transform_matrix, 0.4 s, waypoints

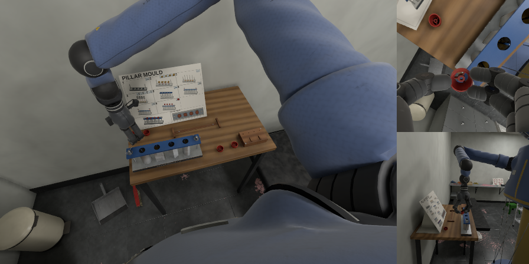R 626 73 180, 2 1 -100, -90 -43 -2, 24, tips 0 -28 158, 15 19 160, -15 17 160. Head -22 53. Camera 126 -31 785, 55 -23 -81, -38 -92 0
matrix: 0.435 -0.901 0.015 0.626 -0.901 -0.434 0.009 0.073 -0.001 -0.017 -1.000 0.180; gripper: 0.024; thumb: 0.000 -0.028 0.158; index: 0.015 0.019 0.160; middle: -0.015 0.017 0.160
head: -0.390 0.932

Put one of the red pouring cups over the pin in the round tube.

matrix: -0.054 -0.998 0.011 0.596 -0.999 0.054 0.000 0.072 0.000 -0.011 -1.000 0.188; gripper: 0.009; thumb: 0.000 -0.024 0.157; index: 0.015 0.014 0.158; middle: -0.015 0.014 0.159
